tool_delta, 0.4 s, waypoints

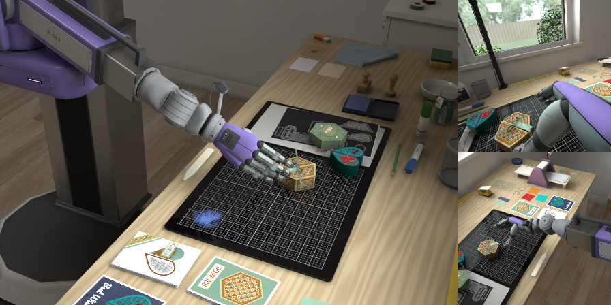R 112 690 1027, 73 62 28, 45 -14 -88, 93, tips 15 -10 122, 21 103 119, 4 105 123, -13 105 119, -28 102 98. Camera 777, 1 55 83, 100 -2 0

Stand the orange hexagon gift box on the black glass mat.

R502497560499501500500t500502500i500500500m500500500r500497500l500498501
